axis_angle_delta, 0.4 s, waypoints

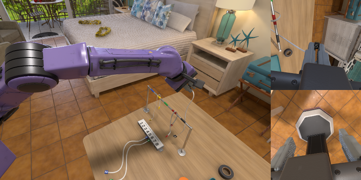R 352 -68 186, 0 0 -100, 0 -100 0, 94. L 706 470 356, 54 42 -73, 63 37 68, 9. Base. Camera 561 -25 715, -11 77 -63, 99 15 1

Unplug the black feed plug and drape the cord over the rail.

right position: 0.0 0.0 0.0
left position: -0.2 -0.2 -2.0; rotation: -0.54 0.84 -0.02 1.6; gripper: 0.0
base: 0.0 0.0 0.0
